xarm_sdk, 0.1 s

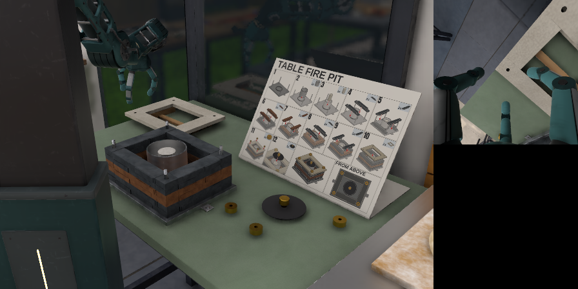R 597 -41 109, 12 16 -98, -57 -79 -20, 87, tips 0 -52 153, 45 26 152, -45 26 152. Base. Camera -820 -339 603, 90 2 -44, 1 -100 -2
arm.set_servo_cartesian([597.1, -41.1, 109.0, -168.5, -0.2, -35.9])
arm.set_gripper_position(503)
arm.move_thumb(0.0, -52.0, 152.5)
arm.move_index(45.0, 26.0, 152.0)
arm.move_middle(-45.1, 26.0, 152.2)
base.move(0.0, 0.0, 0.0)

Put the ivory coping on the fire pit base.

arm.set_servo_cartesian([596.9, -41.4, 109.2, -168.5, -0.2, -35.9])
arm.set_gripper_position(505)
arm.move_thumb(0.0, -52.3, 152.5)
arm.move_index(45.5, 25.9, 152.0)
arm.move_middle(-45.5, 25.9, 152.3)
base.move(27.3, -1.1, -5.0)
